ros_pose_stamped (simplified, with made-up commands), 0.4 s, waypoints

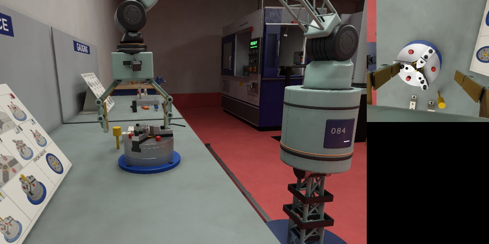R 192 -786 109, 0 0 -100, 1 -100 0, 176. Camera 978 -755 307, -96 15 -22, 15 99 -1
pose: {position: {x: 0.1919, y: -0.7865, z: 0.1086}, orientation: {x: -1.000, y: -0.007, z: 0.001, w: 0.002}}
gripper: {position: 0.1760}

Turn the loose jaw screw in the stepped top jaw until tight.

pose: {position: {x: 0.1998, y: -0.7845, z: 0.1091}, orientation: {x: -1.000, y: 0.000, z: 0.002, w: -0.001}}
gripper: {position: 0.1756}
